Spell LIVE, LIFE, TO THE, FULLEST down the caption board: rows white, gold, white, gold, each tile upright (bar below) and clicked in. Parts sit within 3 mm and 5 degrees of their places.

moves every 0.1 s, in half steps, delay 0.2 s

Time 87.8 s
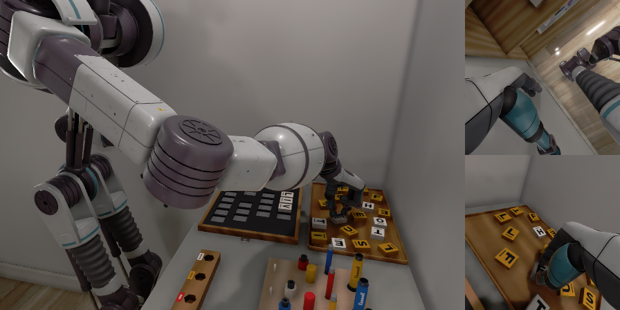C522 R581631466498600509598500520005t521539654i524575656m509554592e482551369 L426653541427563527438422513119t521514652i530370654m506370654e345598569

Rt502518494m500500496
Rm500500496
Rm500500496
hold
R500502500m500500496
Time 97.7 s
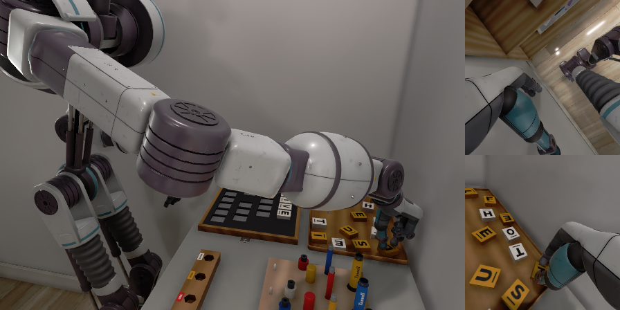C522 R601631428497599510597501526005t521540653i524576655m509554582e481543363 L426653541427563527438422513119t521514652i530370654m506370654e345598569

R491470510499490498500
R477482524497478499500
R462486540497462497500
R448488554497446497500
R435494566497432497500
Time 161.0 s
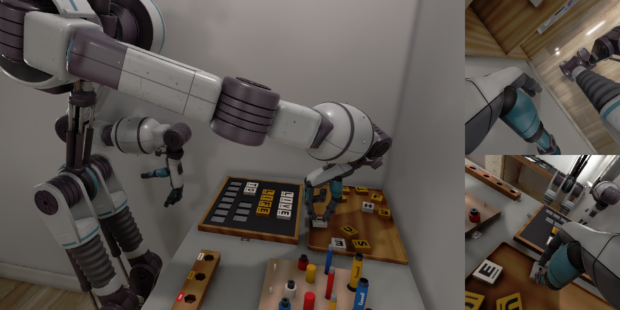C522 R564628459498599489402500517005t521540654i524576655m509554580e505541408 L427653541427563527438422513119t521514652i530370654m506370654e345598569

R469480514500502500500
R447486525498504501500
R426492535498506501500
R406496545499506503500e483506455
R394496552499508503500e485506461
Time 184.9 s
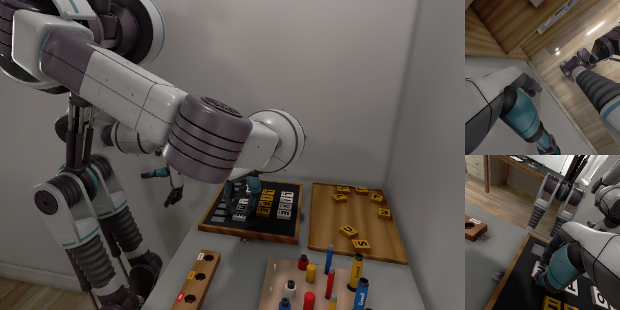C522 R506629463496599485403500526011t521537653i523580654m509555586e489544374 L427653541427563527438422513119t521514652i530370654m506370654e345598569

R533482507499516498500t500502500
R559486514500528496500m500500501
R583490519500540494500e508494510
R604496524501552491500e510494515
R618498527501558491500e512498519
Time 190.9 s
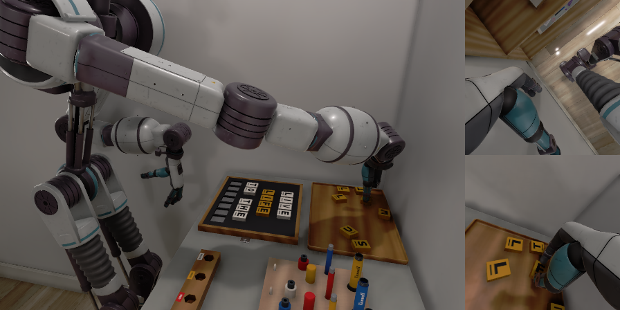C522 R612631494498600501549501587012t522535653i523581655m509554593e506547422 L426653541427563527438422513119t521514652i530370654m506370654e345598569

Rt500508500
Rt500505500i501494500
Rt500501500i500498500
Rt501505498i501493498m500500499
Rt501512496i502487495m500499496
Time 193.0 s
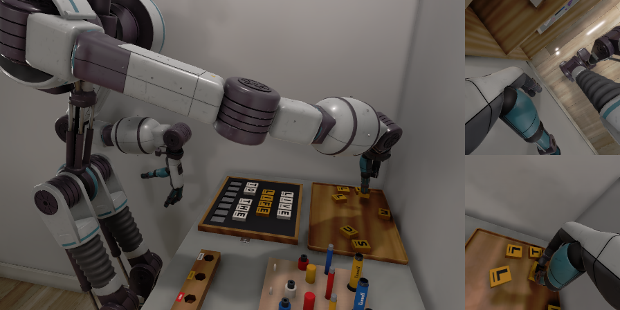C522 R609624495498600500553501585006t521539653i525575655m509556578e506542413 L426653541427563527438422513119t521514652i530370654m506370654e345598569

R411496524503530501500e474512433
R413500525503532501500e471530447
R409500525503534501500
R403498527502536499500
R391502529501540502500
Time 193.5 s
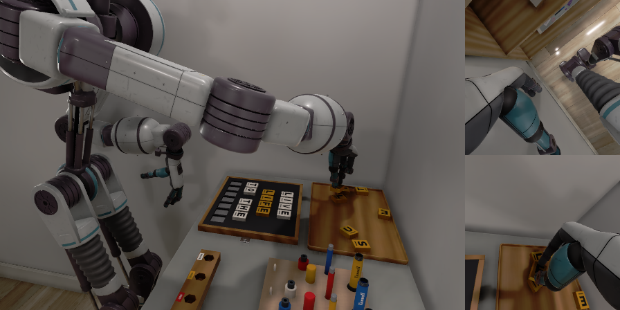C522 R586623501499600501573500568006t521539653i525575655m509556578e501540393 L426653541427563527438422513119t521514652i530370654m506370654e345598569

R386500531501542502500e476550488
R385500530500544500500e479550502
R383502530500544500500e482554515
R382502533501544502500e486556529
R382504533501544502500e488560541
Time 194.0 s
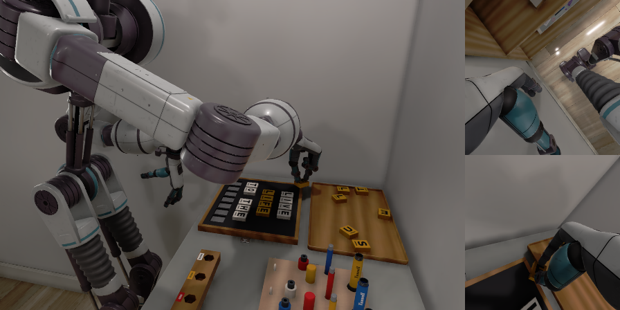C522 R557622508501600504593498536006t521539653i525575655m509556578e493551387 L426653541427563527438422513119t521514652i530370654m506370654e345598569

R381502531499544503500e491560553
R381504531499542503500e489564565
R389504530499540503500e495550571
R399506528499536503500e498540572
R419506523497530503500e495536564
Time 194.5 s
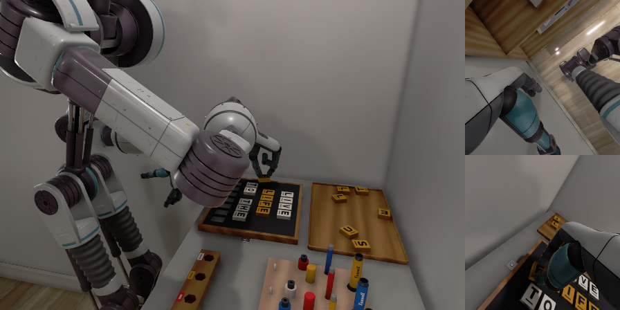C522 R526622516503600506600498496006t521539653i525575655m509556578e489568397 L426653541427563527438422513119t521514652i530370654m506370654e345598569

R436512518498524505500e489538554
R459514511497516503500
R475516508497508503500
R488516502498504501500
R496516501
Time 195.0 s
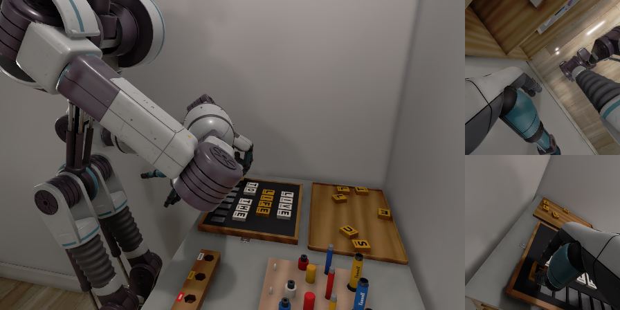C522 R506623522503600506596499471006t521539653i525575655m509556578e487578411 L426653541427563527438422513119t521514652i530370654m506370654e345598569

R500512500
hold
hold
hold
R502502499
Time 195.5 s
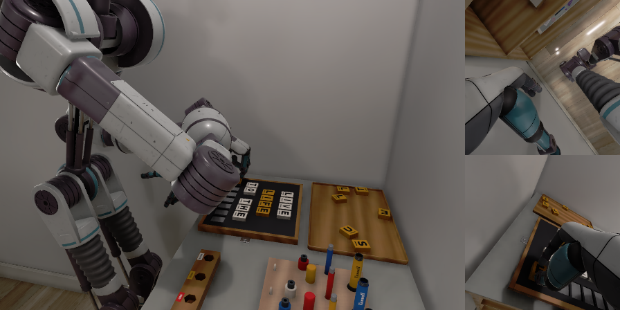C522 R504626522503600506595499470006t521539653i525575655m509556578e485580412 L426653541427563527438422513119t521514652i530370654m506370654e345598569

R501504497
R501508497500498500500
R499510498
R500510500
R500510500
R500514500
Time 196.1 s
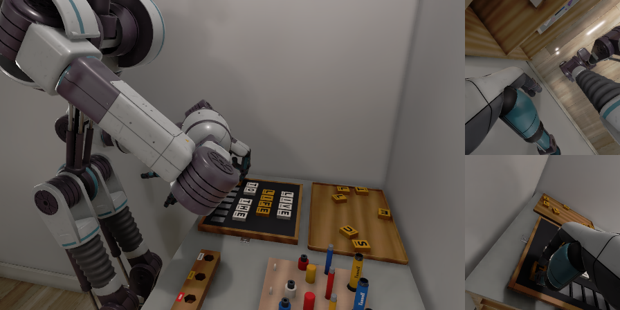C522 R504628522503600505596499470006t521539653i525575655m509556578e485580411 L426653541427563527438422513119t521514652i530370654m506370654e345598569

R500522500e497502499
R500528500
R499532498
R499534498499500503500
hold
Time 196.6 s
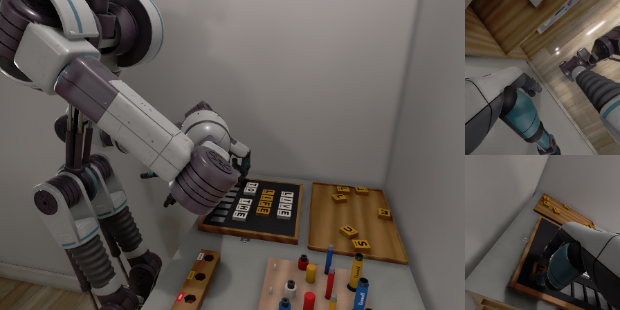C522 R504629522503600506595498470006t521538653i525575655m509556578e485580411 L426653541427563527438422513119t521514652i530370654m506370654e345598569

R500524500
R499514498
R499508498
R500502500
R500500500
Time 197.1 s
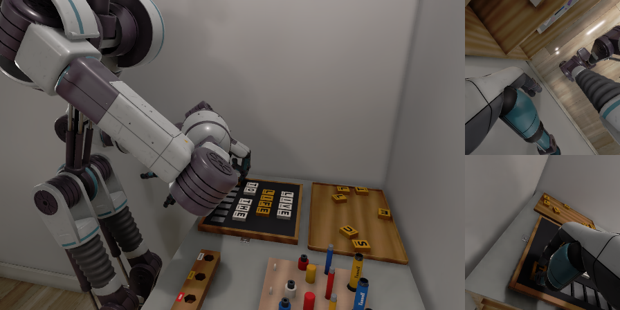C522 R504629522503600506595499470006t521538653i525574655m509556578e484581411 L426653541427563527438422513119t521514652i530370654m506370654e345598569

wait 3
R500498500
hold
hold
R500500500t502515495i501486495m500500502
Rt501508498i500494498m500499506
Rt501501499i499502499m500500507
Rt501500500i499503500m500499507
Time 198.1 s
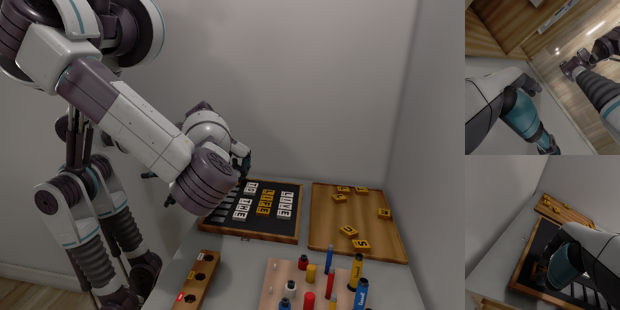C522 R504629522503600506596499470007t520538653i525574655m509556579e484581411 L427653541427563527438422513119t521514652i530370654m506370654e345598569

R499492498t501497500i498507500
R501484497500498500500t501496500m500500503e510488498
R511480489500490500500t500497500m500500503e515474479
R527482477499478498500t500499500i500501500
R548486453497460499500m500500503
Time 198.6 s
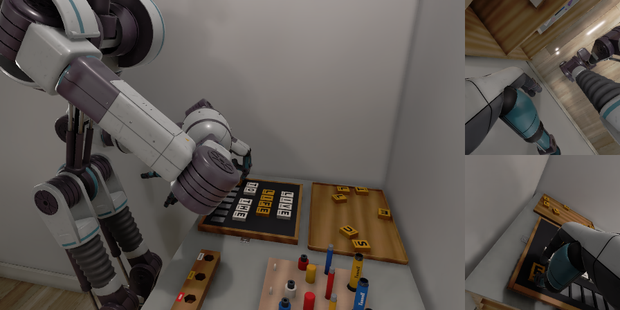C522 R505627521502600506596499472013t521535653i523581655m509555588e485580411 L426653541427563527438422513119t521514652i530370654m506370654e345598569

R565492436497444499500m500500503e511414378
R581496421497430499500e501392358
R589498414497422499500e489384354
R594496410498418501500e482380370
R592498411500418500500e485376396
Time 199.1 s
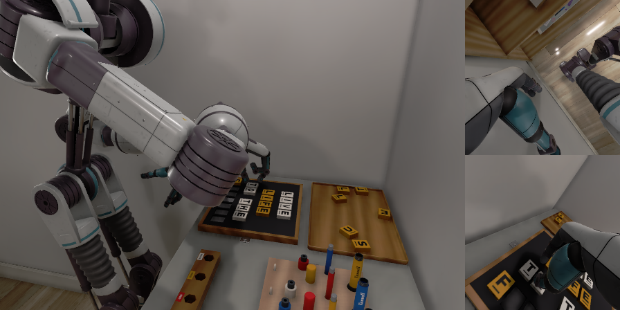C522 R521624506502600502598498519013t521534653i523582655m509554592e489561387 L427653541427563527438422513119t521514652i530370654m506370654e345598569

R582496423502430499500e495384431
R567498440503446501500e504400466
R556498450501454502500e516400492
R551498454501456502500e528392511
R544502459501464502500e530400523
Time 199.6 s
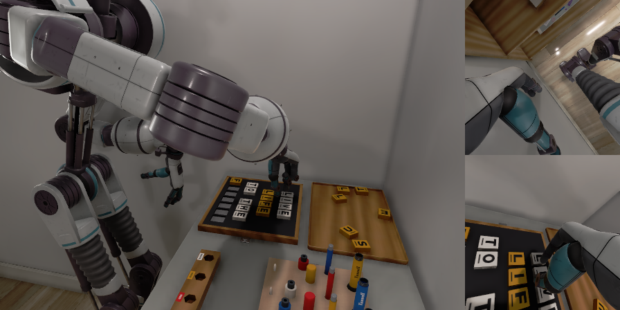C522 R542624486500600501568499574013t521535653i523582655m509554592e487530365 L427653541427563527438422513119t521514652i530370654m506370654e345598569

R538500466500472500500e522430524
R537498468500474500500e508474510
R533500470500474500500e495520493
R532502471498474501500e485556482
R532500471498474501500e480568482
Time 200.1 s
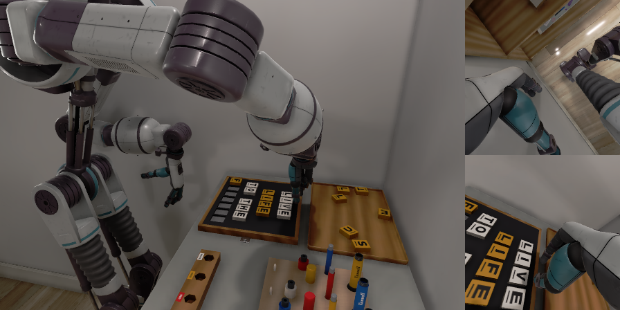C522 R553624476500600501542499591013t521535653i523582655m509554592e492510368 L426653541427563527438422513119t521514652i530370654m506370654e345598569

R538500464498468501500e479582489
R550502453498458501500e482596505
R561502442498450501500e492594524
R565504436498446501500e508580548
R569506435498440501500e531552574
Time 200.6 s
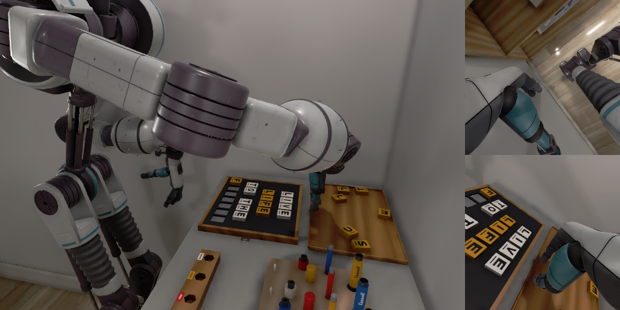C522 R564624466499600500511501599013t521535653i523582655m509554592e488530365 L426653541427563527438422513119t521514652i530370654m506370654e345598569

R570506436496440501500e551518592
R561510446496448501500e554500595
R547512460496460501500
R531512475496474500500
R516514487496486500500
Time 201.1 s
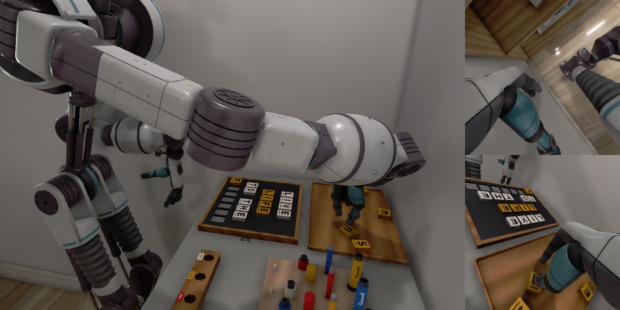C522 R580625450498600500462499592013t521535653i523582655m509554592e496542384 L427653541427563527438422513119t521514652i530370654m506370654e345598569

R506510493
hold
R502498499
hold
hold
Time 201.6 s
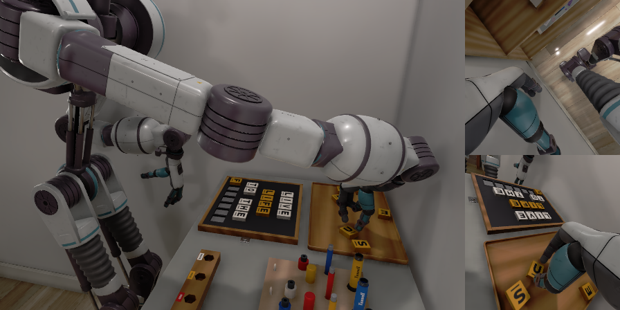C522 R583627447497600499454500589013t521535653i523582655m509554592e500543394 L426653541427563527438422513119t521514652i530370654m506370654e345598569

R495506504
R491510504499500498500
R493514503
R498514501
R498514501
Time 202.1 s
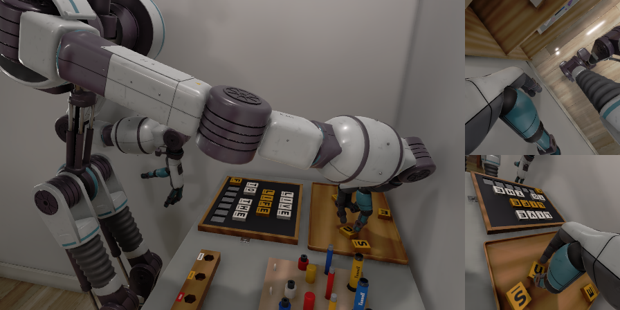C522 R582629448498600498454501589013t521535653i523582655m509554592e499543393 L426653541427563527438422513119t521514652i530370654m506370654e345598569

R500512500
hold
hold
Rt500505499i500495499m500500499
Rm500500497
Rt501505499i501495499m500500496
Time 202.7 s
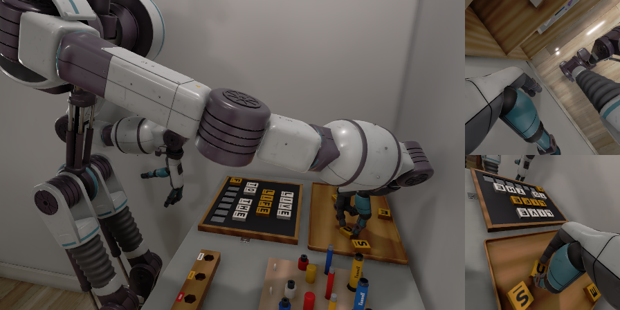C522 R582631448498600498454501589013t521535653i523582655m509554592e499545394 L426653541427563527438422513119t521514652i530370654m506370654e345598569

Rt501505499i501495499m500500496
Rt501505499i501495499m500500496
Rt501506499i501495499m500500497
Rm500500497
Rt501507498i501494498m500500497
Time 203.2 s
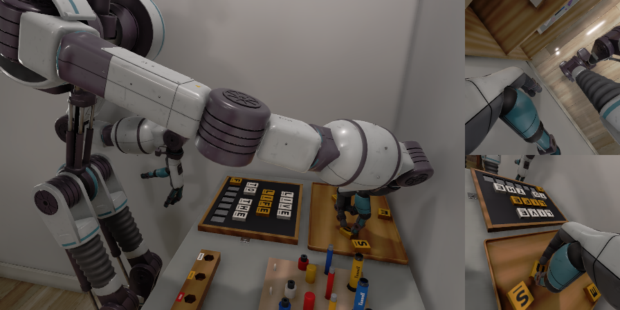C522 R582631448498600498454501589007t522538652i524577654m509555587e499545394 L426653541427563527438422513119t521514652i530370654m506370654e345598569

R500494500t501508498i501493498
R500486500t501509498i501492498m500500498
R500474500t501510497i501491497m500501498
R496468501500502500500t501511497i501490497m500501498
R487472510500510500500i501489497m500500498e491482465
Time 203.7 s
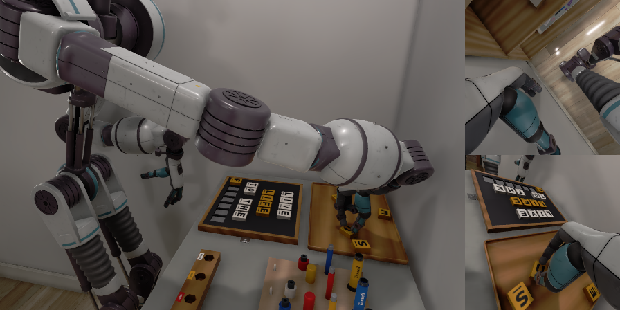C522 R582630448498600498454501589006t522539652i524577654m509555583e499544393 L426653541427563527438422513119t521514652i530370654m506370654e345598569

R473480519500522500500t501512496m500500498
R454484535500538500500i502488496m500500498
R437488548502552499500
R427492556504560499500e443492404
R426494559504562499500e453472417
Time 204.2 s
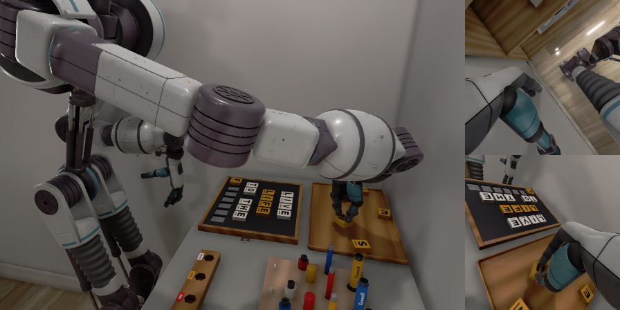C522 R576623452498600497469502595007t521539652i524577654m509555580e494541381 L427653541427563527438422513119t521514652i530370654m506370654e345598569

R429496560504560499500e464462435
R437498552506552498500e474464454
R445500545506544498500e483468468
R448500542504542500500e485486478
R446502543503542501500e480520482
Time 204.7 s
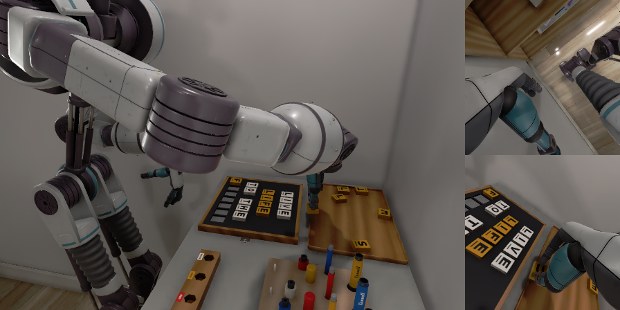C522 R558622467499600498521502598007t521539652i524576654m509555579e484534362 L426653541427563527438422513119t521514652i530370654m506370654e345598569

R446500543502544499500e468554484
R446500543502544499500e462582491
R448498542502546499500e466584500
R443502546502550499500
R434500556502558499500
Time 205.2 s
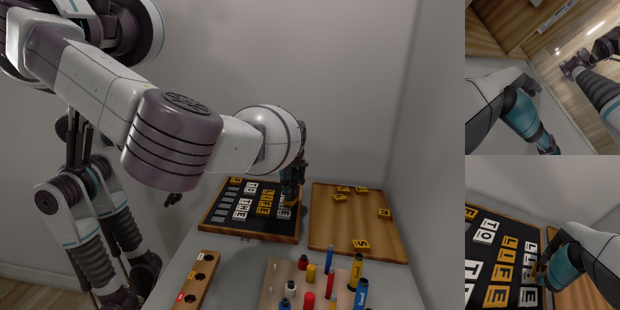C522 R544622478499600500558500582007t521539652i524576654m509555579e477541357 L427653541427563527438422513119t521514652i530370654m506370654e345598569

R422502565502566499500
R412502573500574500500e495610581
R406502577501580502500e504612610
R409500576501578502500e507604628
R415504569501570502500e513584632
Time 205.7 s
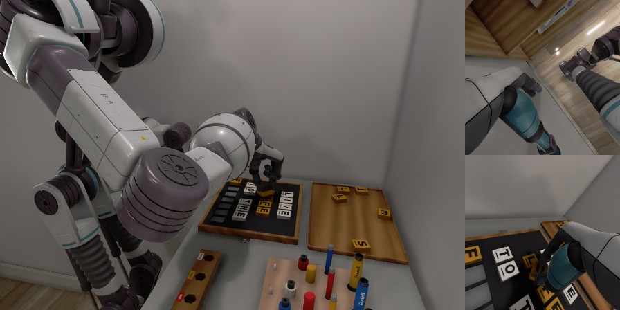C522 R524623494499600503593499538007t521539652i524576654m509555579e472567368 L426653541427563527438422513119t521514652i530370654m506370654e345598569

R431506555498558501500e510564619
R446512543496544501500e500554599
R464514529497528503500
R479516517497516503500
R490516506
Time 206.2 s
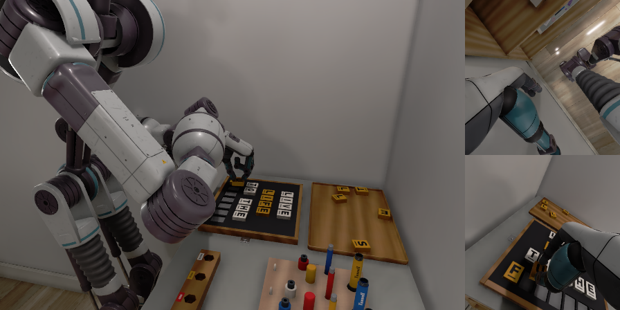C522 R505623510502600506598500479007t521539652i524576654m509555579e472588398 L426653541427563527438422513119t521514652i530370654m506370654e345598569

R496516501498502501500
R500510500
hold
hold
R500502500504500499500
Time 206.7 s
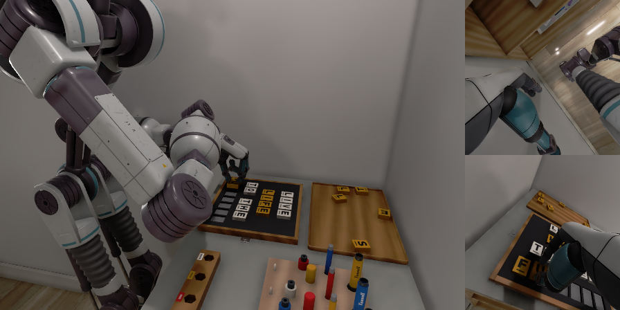C522 R502626512501600505596500472007t521539652i524576654m509555579e471592403 L426653541427563527438422513119t521514652i530370654m506370654e345598569

R499506498507500497500
R499508498507500497500
R499510498
R500510500
R500512500
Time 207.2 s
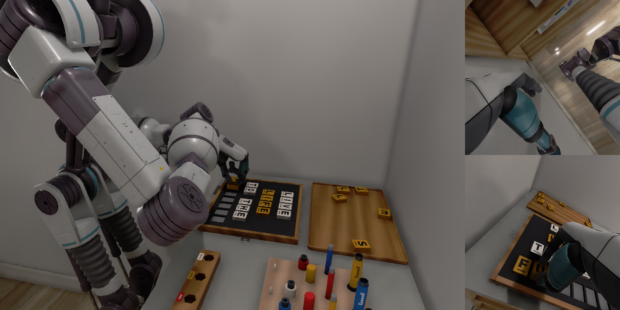C522 R502628512503600509596500472007t521539652i524576654m509555579e469593401 L426653541427563527438422513119t521514652i530370654m506370654e345598569

R500514500
R500520500e500500496
R500526500
R499530498
R499532496
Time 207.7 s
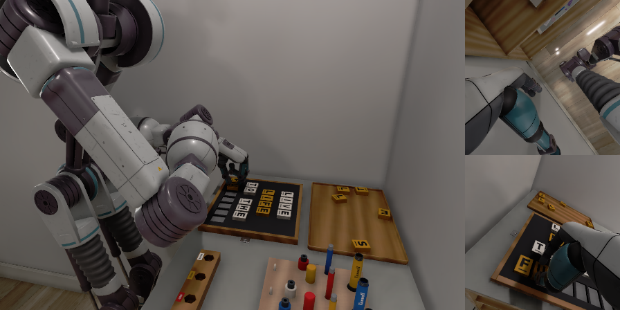C522 R502629513503599510596499472007t522538652i524576654m509555579e468593400 L426653541427563527438422513119t521514652i530370654m506370654e345598569

hold
R499522496
R499512496
R499504496
R499500498
